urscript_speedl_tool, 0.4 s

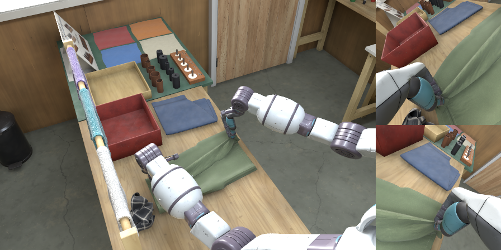R 159 1177 1110, 12 95 -29, -37 32 88, 0, tips 20 47 153, 26 63 155, 6 61 155. L -176 1186 830, 12 95 -28, 37 -31 -88, 0, tips 24 -44 154, 26 -65 155, 7 -59 153. Base. Camera 1221, -3 71 71, 100 4 0

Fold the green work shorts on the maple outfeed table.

speedl(in_tool([0.000, 0.025, 0.006, 0.06, -0.01, -0.01]), a=5) # right
rq_move(255) # right
set_thumb([0.000, 0.000, 0.000]) # right
set_index([0.000, 0.000, 0.000]) # right
set_middle([0.000, 0.000, 0.000]) # right
speedl(in_tool([0.000, -0.014, 0.002, -0.08, 0.00, 0.00]), a=5) # left
rq_move(255) # left
set_thumb([0.000, 0.000, 0.000]) # left
set_index([0.000, 0.000, 0.000]) # left
set_middle([0.000, 0.000, 0.000]) # left
set_base([0.000, 0.000, 0.000])
